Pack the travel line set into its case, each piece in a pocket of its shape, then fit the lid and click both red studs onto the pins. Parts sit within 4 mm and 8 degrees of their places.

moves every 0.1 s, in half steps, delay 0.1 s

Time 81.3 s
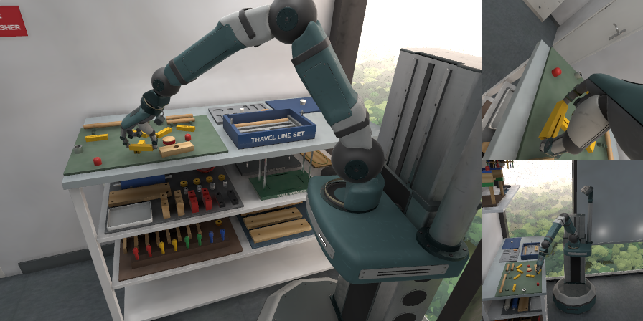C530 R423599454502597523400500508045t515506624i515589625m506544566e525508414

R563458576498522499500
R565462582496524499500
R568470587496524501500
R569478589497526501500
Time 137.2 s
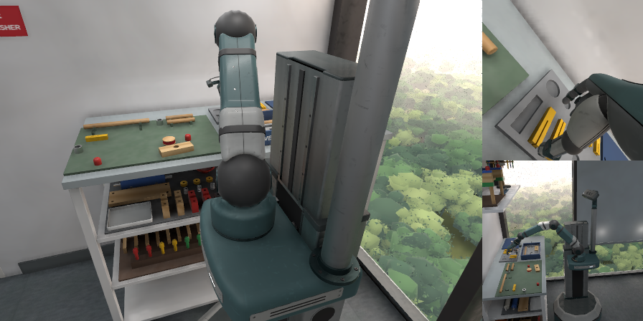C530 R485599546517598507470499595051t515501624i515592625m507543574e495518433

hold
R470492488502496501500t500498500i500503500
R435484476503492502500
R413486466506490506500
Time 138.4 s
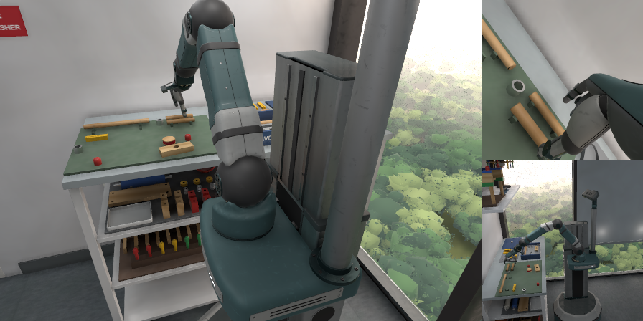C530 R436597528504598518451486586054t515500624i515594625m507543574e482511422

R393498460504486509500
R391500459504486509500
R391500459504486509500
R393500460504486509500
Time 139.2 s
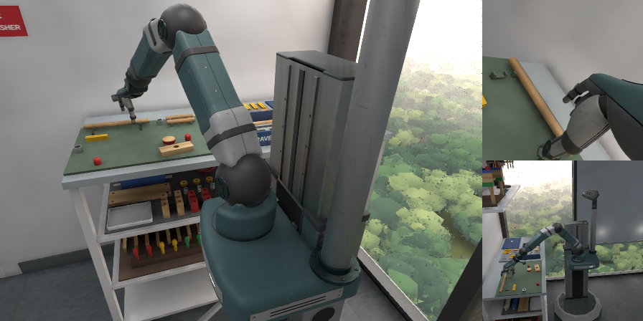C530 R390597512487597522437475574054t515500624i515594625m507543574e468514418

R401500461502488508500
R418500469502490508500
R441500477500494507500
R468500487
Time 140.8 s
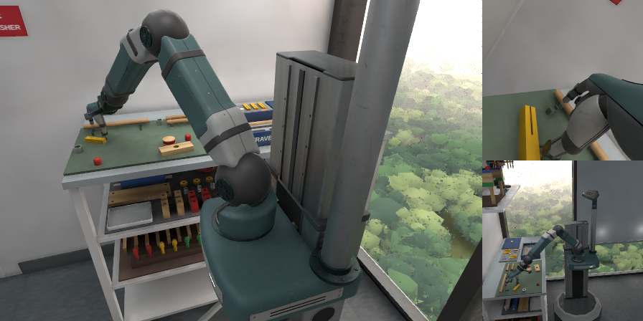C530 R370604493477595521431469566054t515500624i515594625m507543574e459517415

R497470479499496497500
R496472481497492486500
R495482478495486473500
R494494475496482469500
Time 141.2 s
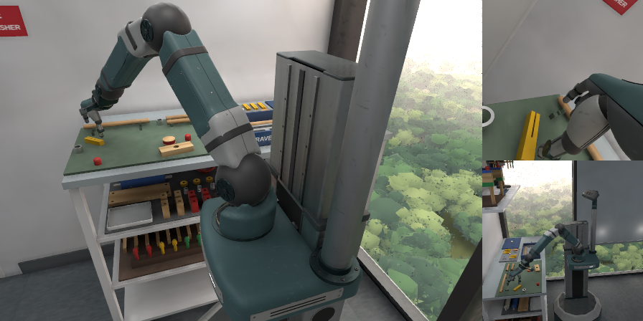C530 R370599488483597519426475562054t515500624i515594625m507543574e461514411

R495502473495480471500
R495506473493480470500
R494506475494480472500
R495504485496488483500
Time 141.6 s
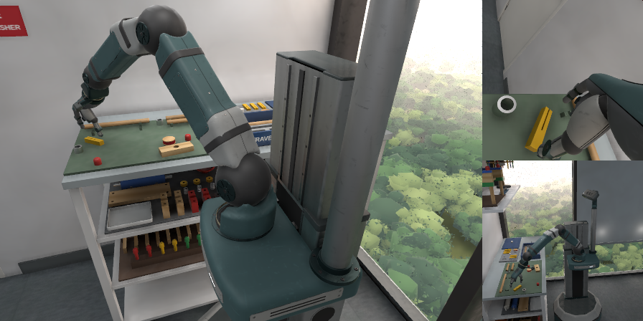C530 R370600482503599514414495550054t515500624i515595625m507543574e458515411

R499502494499496494500
hold
hold
R502518501504494498500
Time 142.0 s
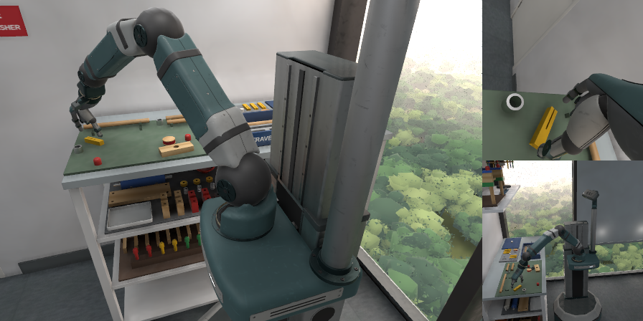C530 R370600481507599514412500547054t515500624i515595625m507543574e457516411

R506534502509488496500
R506536502507490497500
R502528501504496498500
R500518500
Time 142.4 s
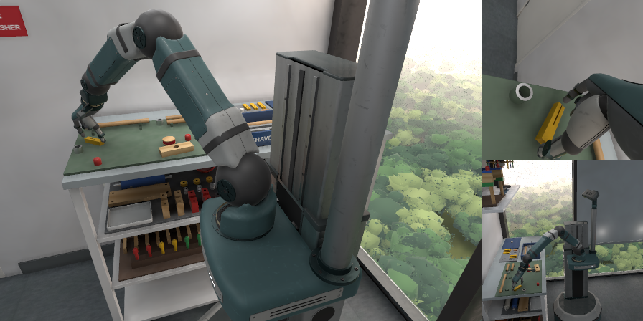C530 R371606481509598518409500541054t515500624i515595625m507543574e456517412

hold
hold
R500498500500500500500t500507500i500493500
hold
Rt500506500i500493500
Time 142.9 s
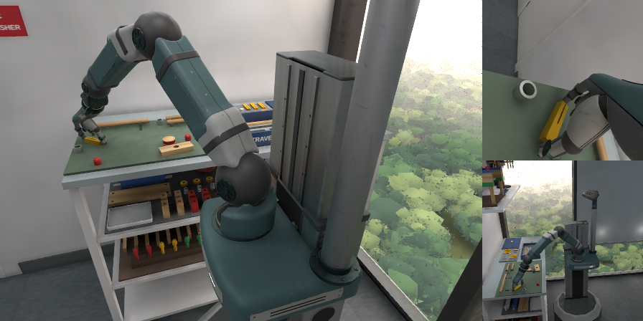C530 R371608481509598519409500541052t515501624i515593625m507543574e456518412

Rt500502500i500497500
Rt500505501i500494501m500500499
Rt500506501i500493501m500500497
Rt500507500
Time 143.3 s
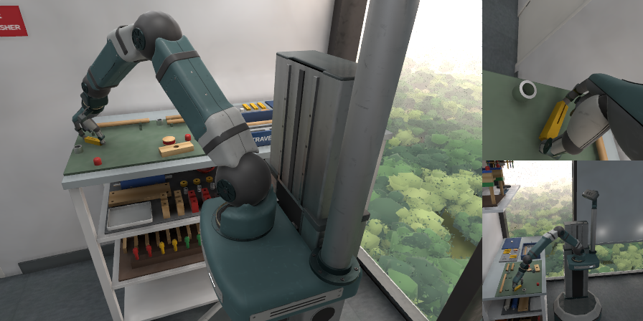C530 R371608481509598519409500541046t515505624i515588625m507543574e456518412

Rm500500497
Rm500500497
Ri501493500m500500497
hold
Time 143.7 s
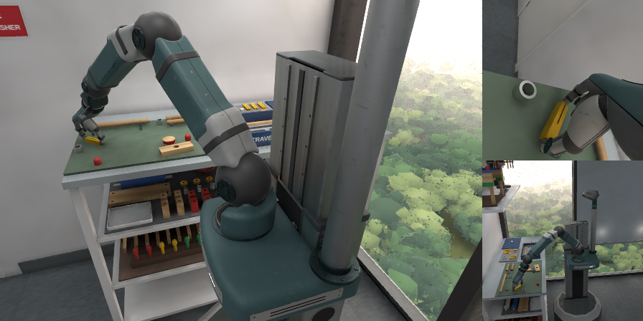C530 R371608481508598519409500541045t515505624i515588625m507544569e456518412

R500498500m500500497
R500488500
R500476500
R500464500
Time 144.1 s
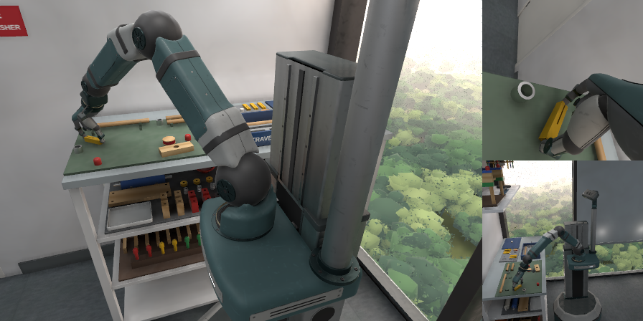C530 R371606481509598519409500541046t515505624i515588625m507544566e456517412

R500462500
R500474500
hold
hold
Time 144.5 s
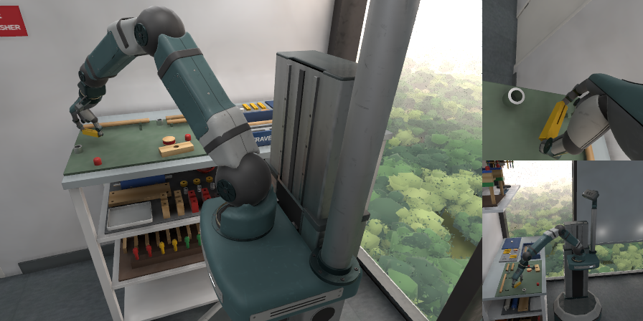C530 R371599481508598519409500541046t515505624i515588625m507544566e457516411

hold
R525484513500506500500t500509500i500492500m500501499
R550472529500510500500t501510500m500501498
R573476542499516502500i501491500
R587490550497520501500i501491500m500500498
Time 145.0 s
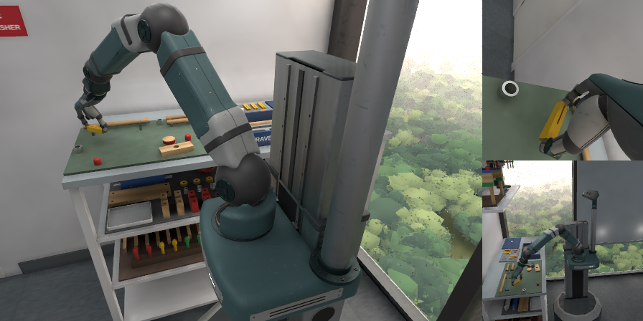C530 R376596484509598518410500545046t515505624i515588625m507544565e461514410

R592496556497522501500
R594498557499522502500
R595498555499522502500
R597500556498522499500
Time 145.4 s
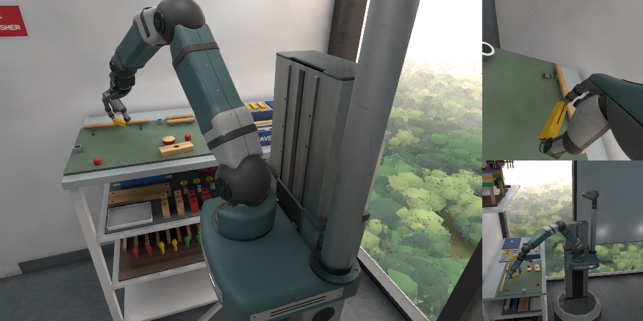C530 R395595496510598515419499558046t515505624i515587625m507544563e469510412

R596500558498522499500
R597500556499522502500
R599500558499522502500
R599500558500522500500
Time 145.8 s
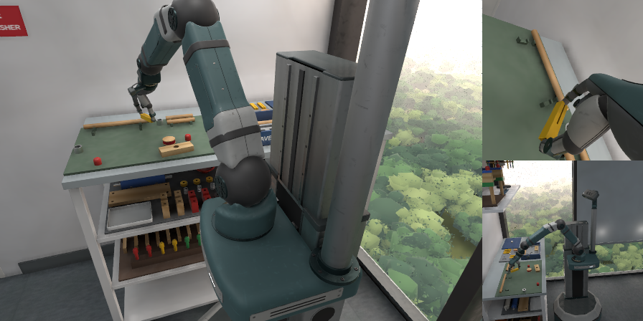C530 R415595507512599512430500571046t515505624i515587625m507544563e475509414

R597500556499522502500
R597498556499522502500
R597500556499522502500
R597500556499522502500
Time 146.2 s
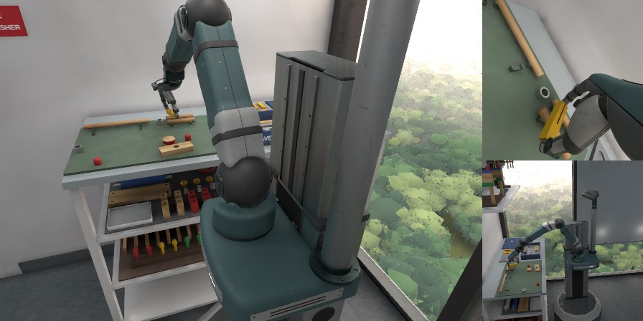C530 R435595519512599509443499582046t515505624i515587625m507544563e481509418

R598498555500522500500
R598500555500520500500
R597502556499520502500
R597502556499522502500
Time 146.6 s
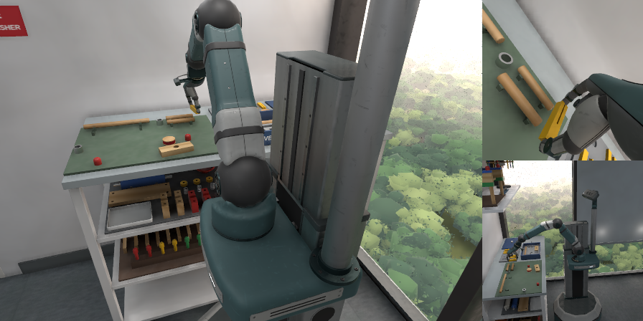C530 R456595531512599506457500590046t515505624i515587625m507544563e487512424

R593510552502520501500
R581522544502516501500
R551534528500510500500
R520542510
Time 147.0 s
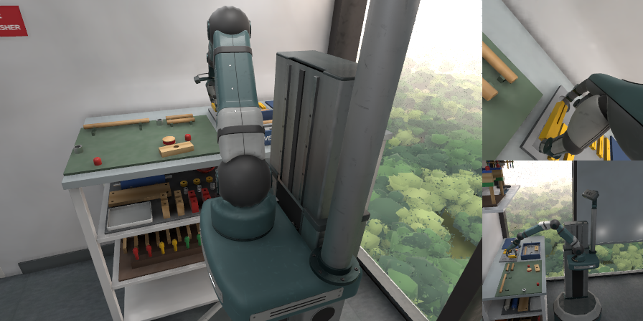C530 R475598542512599504471499596046t515505624i515587625m507544563e492516431

R506538502
R503526499
R501514498
hold
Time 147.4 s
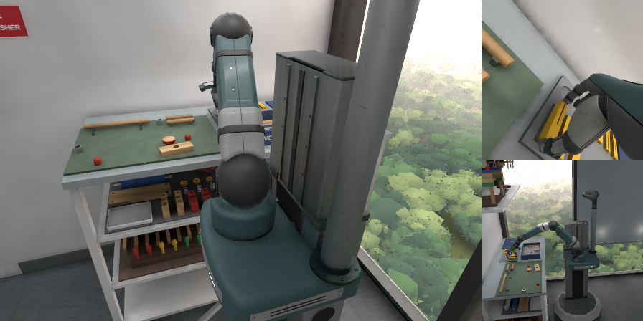C530 R477605544512599504472500596046t515505624i515587625m507544563e493519434

hold
R500500500
hold
R500502500502500501500
R500502500
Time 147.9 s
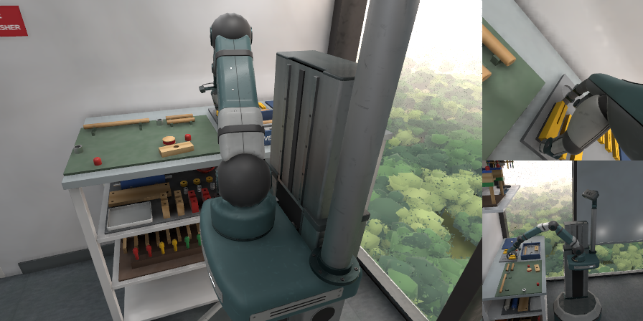C530 R477606544512599504472500596046t515505624i515587625m507544563e493519434

R500504500
R500506500
hold
hold
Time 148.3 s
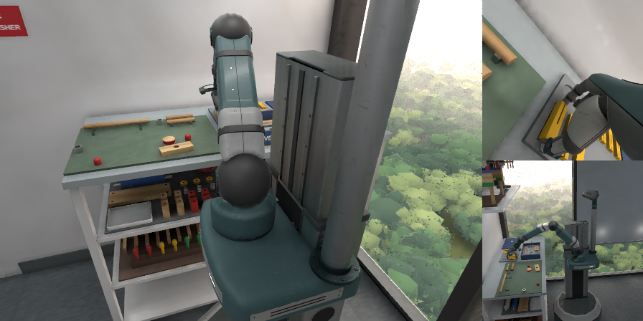C530 R477607544512599504472499596046t515505624i515587625m507544563e493519434

R502500501
R502502501
R500504500
hold
hold
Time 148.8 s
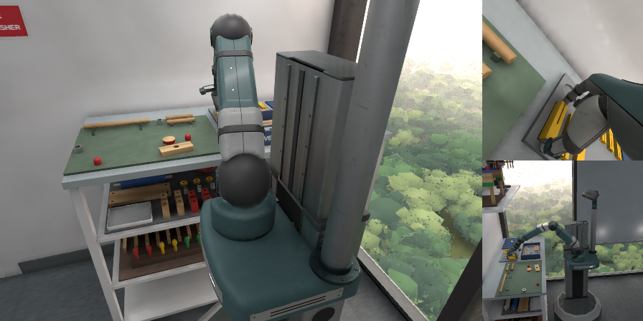C530 R477608544512599504472499596046t515505624i515587625m507544563e493520435

hold
R501498498500500500500
Rt501507500i500494500
Rt500502500i500498500
Rt500499500i500501500
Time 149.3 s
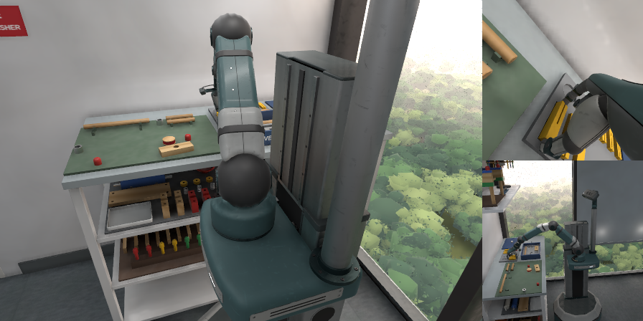C530 R478608544512599505472499596046t516505624i515588625m507544563e493519434

Rt500497500i500503500
Rt500497500i500503500
hold
Rm500499504
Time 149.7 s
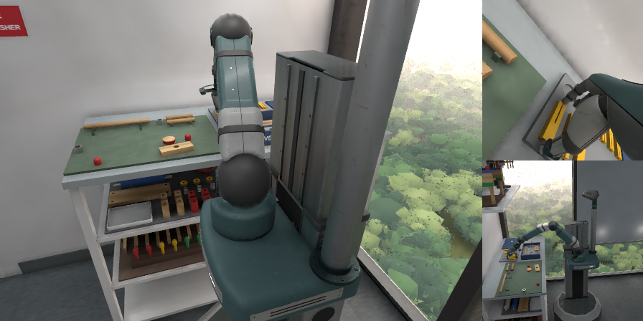C530 R478608544512599505472499596050t515502624i515591625m507544563e493519434

Rm500499507
R502498501m500499507
R502488501m500500506
R500474500m500500504
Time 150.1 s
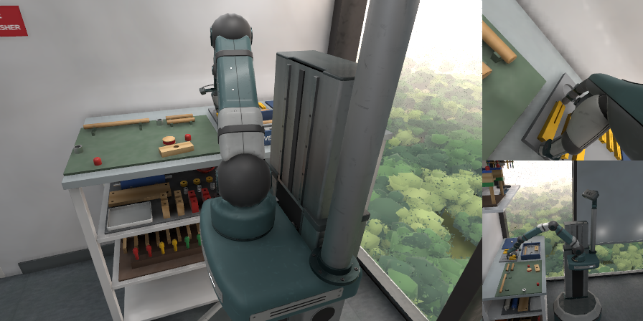C530 R478607544512599504472499596051t515502624i515591625m507543570e493520434

R498462499
R500458500m500500502
R500472500
hold
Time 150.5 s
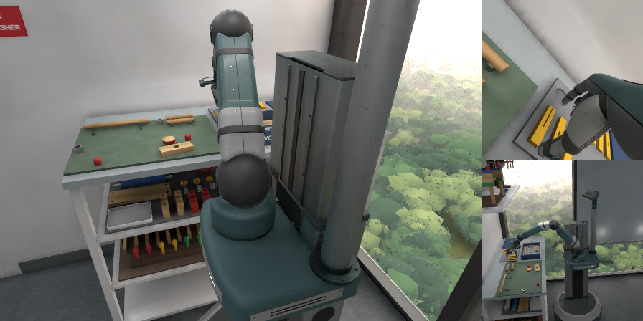C530 R478599544512599505472499596051t515502624i515591625m507543574e493518432

hold
hold
R477492488501500503500t500513500i500487500
R449486475498500506500
R430488465497500508500t500513500i500488500
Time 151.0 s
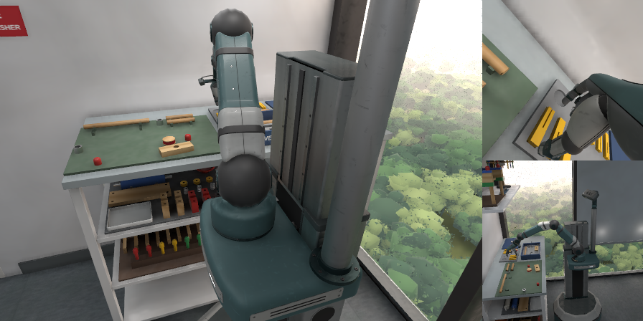C530 R476599543511599505472499596047t515504624i515588625m507543574e492517431

R419494460496498510500t500511500i500488500
R414498457496498510500t500510500i500488500
R411498458496498510500t500509500i500495500
R414502460496498510500t500498500i500498500
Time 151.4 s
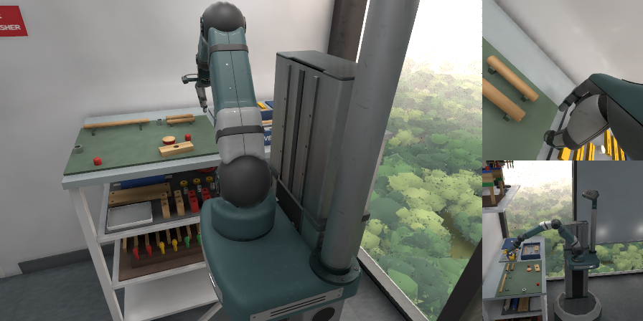C530 R459597534504600503471499596022t515520624i515571626m507543574e488513426

R420506461495498508500t500502500i501494499m500500499
R437508469496500507500t500503500i500498500m500501500
R455512478497500505500t500504499i500497499
R474508488t500503500i500501500
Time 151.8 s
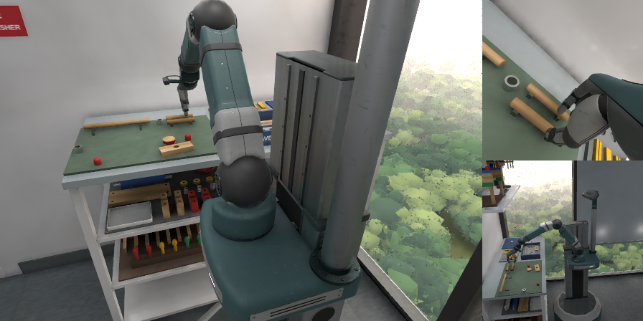C530 R443598526498600499470500595016t515523624i516566625m507543574e483512423

Rt500502500i500497500
R498500499t500506499i500494499m500500497
Rt500499500i500501500m499500500
R500504500t500499500
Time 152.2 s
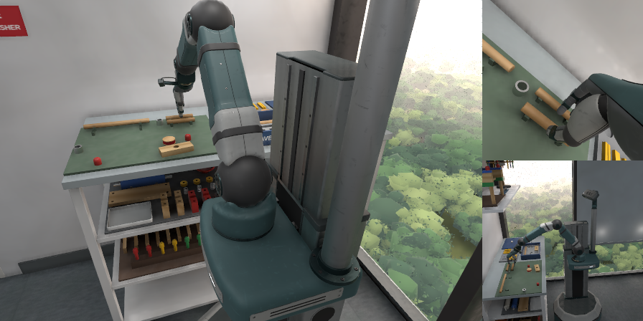C530 R440599525496600499470500595011t516527624i516564625m507544573e482512423

R500516500
R498530499500500500500
R499534497
R501528498i499501500
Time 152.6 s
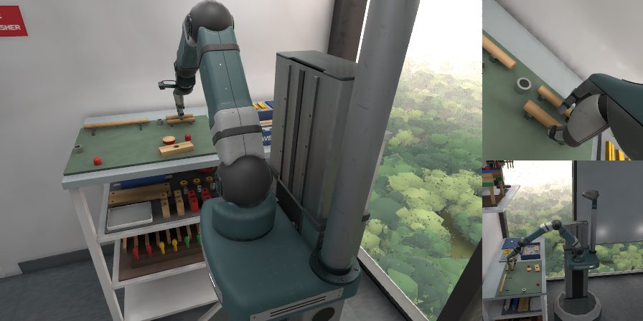C530 R439602525496600499470500595014t515526624i516567625m506544574e482513424

R500516500
R500506500
R500500500
Rt500504500i500497500
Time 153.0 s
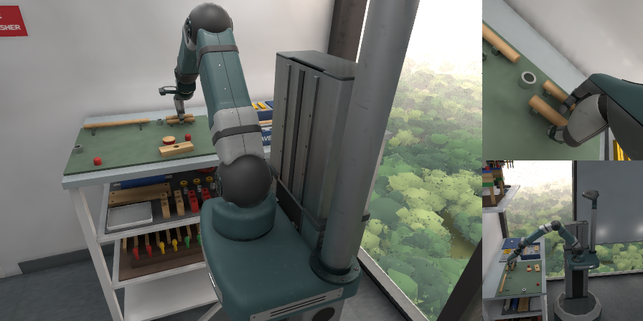C530 R439607525496600499470500595014t515526624i515567625m506544574e481514425

hold
Ri500497500
Rt500503500i500496500
hold
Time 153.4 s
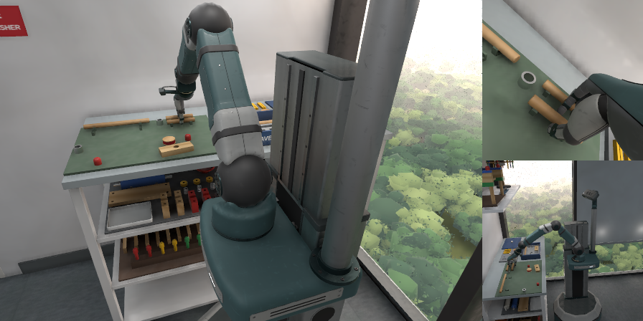C530 R439606525496600499470500595009t516530624i515565625m506544574e481514425

Rt499503500i500496500
Ri500498500
Rt500502499i500497499
Rt501506498i501493498m500500497
Rt501510497i502489496
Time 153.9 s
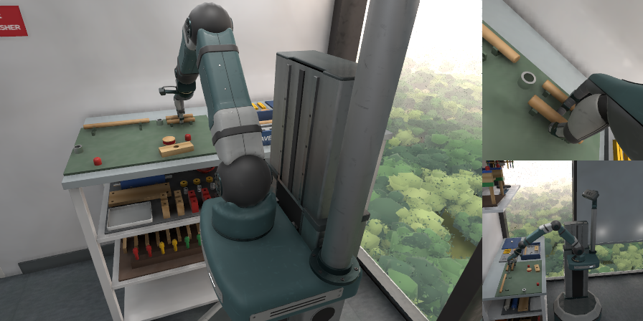C530 R439606525496600499470500595006t515532624i515562625m506544574e481514425

Rm500500497
Rt501510497m500500497
Rm500500497
Ri501491497m500500497
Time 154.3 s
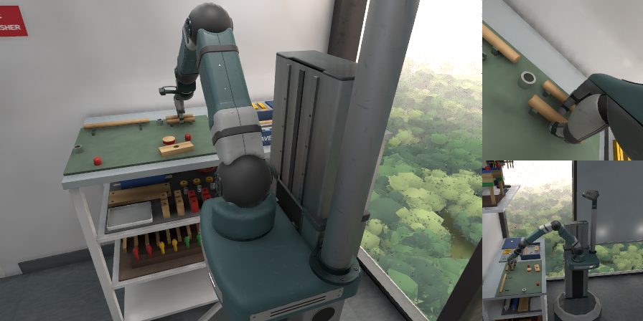C530 R439606525496600499470500595005t515532624i516560625m506544571e481514425

Rm500500497
R500496500
R500482500m500500497
R500464500
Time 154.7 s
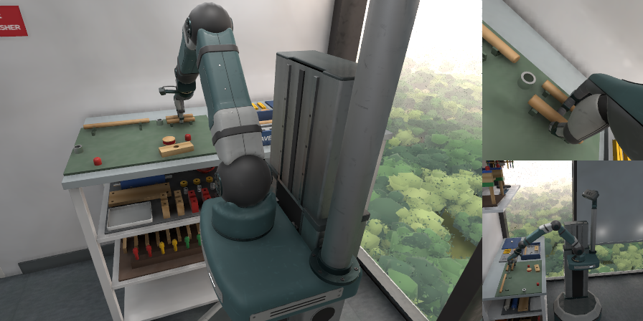C530 R439606525497600499470500595005t515533624i516560625m506544567e481514425

R500444500m500500497
R501432498
R500430500
R500438500
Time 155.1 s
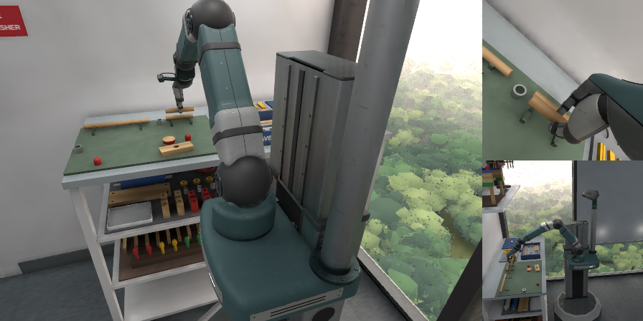C530 R440593525496600499470500595005t515533624i516560625m506544564e482511422

R500462500
hold
hold
hold
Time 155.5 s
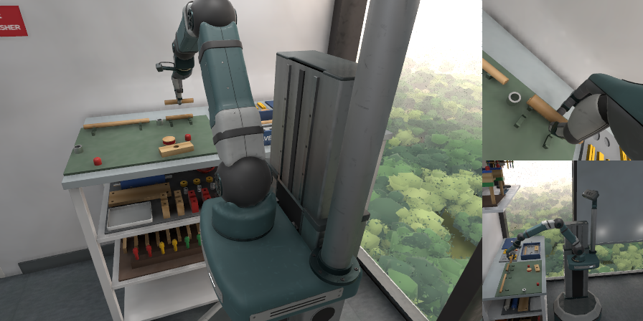C530 R440587525496600499470500595005t515533624i516560625m506544563e483510419

B497500500
B486500500
B472500500
B458500499
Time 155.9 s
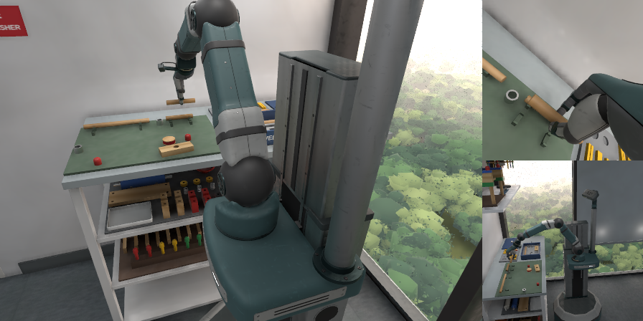C530 R443587526497600499470500595005t515533624i516560625m506544563e486510420

B449500499
B443500499
B442500499
B445500499
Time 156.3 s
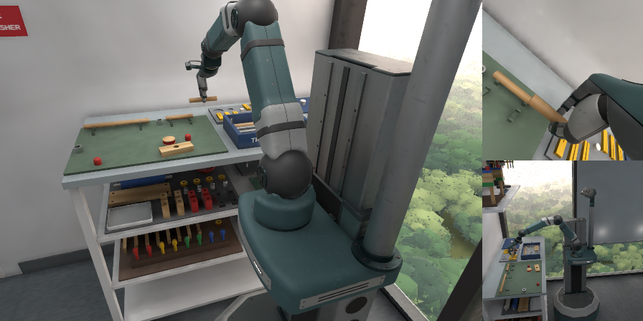C530 R465587533497600499470500595005t515533624i516560625m506544563e506510427

B452500500
B462500500
B476500500
B489500499
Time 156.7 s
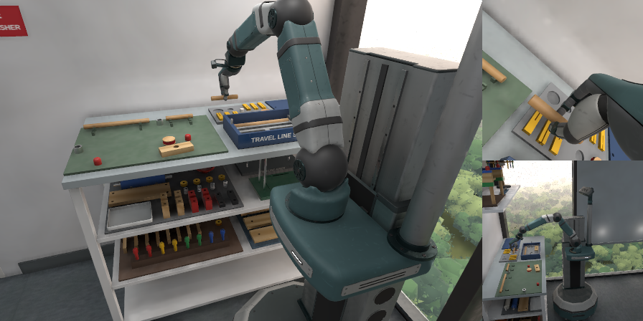C530 R484587539496600499470500595005t515533624i516560625m506544563e526510433

B493500492
B486500477
B474501461
R506498501 B465502448
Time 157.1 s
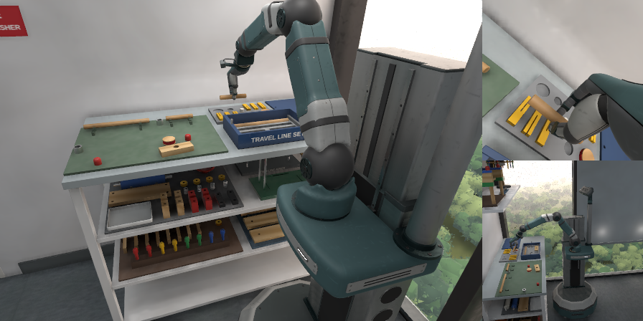C530 R495587543497600499474500597005t515533624i516560625m506544563e532510435

B458502439
R500498500 B454503434
R502500501 B453503431
B455503434
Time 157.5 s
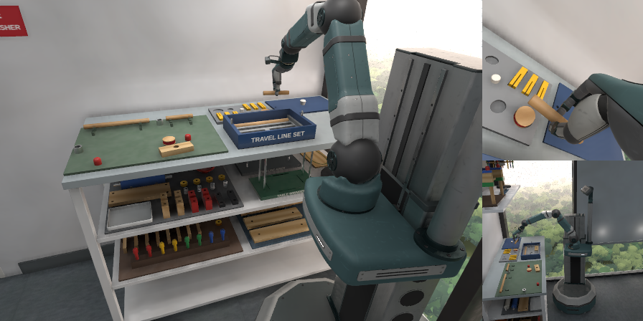C530 R544587557496600500494500600005t515533624i516560625m506544563e557510443

B459502441
B466502451
B475501463
R496500499 B485501479
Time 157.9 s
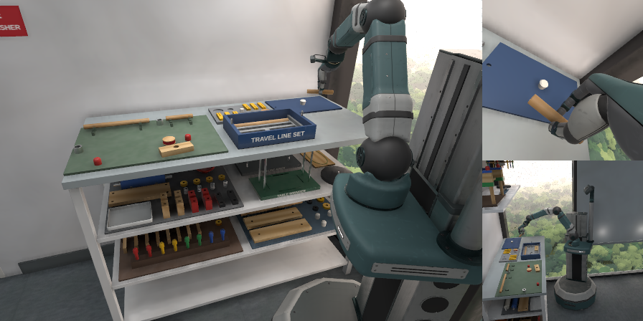C530 R589587561496600500511500599005t515533624i516560625m506544563e584510447

hold
R496498499
R498498500
hold
